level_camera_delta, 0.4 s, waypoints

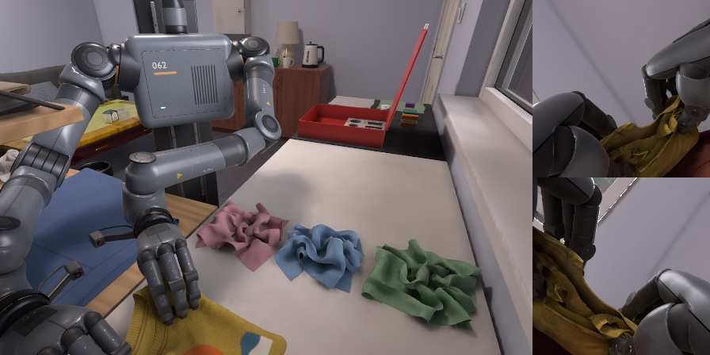R -163 357 178, 66 67 -33, 60 -74 -30, 3, tips 18 42 122, 25 61 125, 6 62 126, -13 54 122. L -132 350 268, 38 67 -64, -37 74 56, 4, tips 18 -39 122, 25 -60 125, 6 -59 125, -13 -54 121. Base. Camera 1199, 0 47 88, 100 0 0

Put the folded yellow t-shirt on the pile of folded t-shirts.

R491517504502498505497t504529484i498477490m500487494r500499500 L490517504505498503496t504468483i498524489m500512494r500502499
